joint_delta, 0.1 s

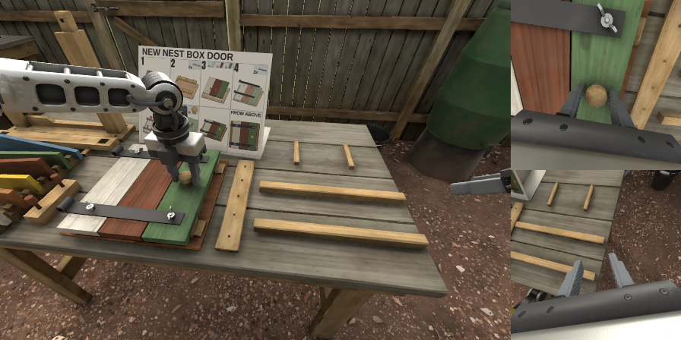R joints 31 73 -20 120 -100 70 6, 460 -295 160, 53 31 -79, 50 -86 -1, 44. L joints 105 51 -117 99 -83 74 45, 458 259 67, 1 0 -100, -1 -100 0, 43. Torso joints 315. Base. Head 12 42. Camera 122 17 435, 73 16 -67, 21 -98 0

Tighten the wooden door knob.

R500500500500499500500500 L512494482500506492796500 B500500500
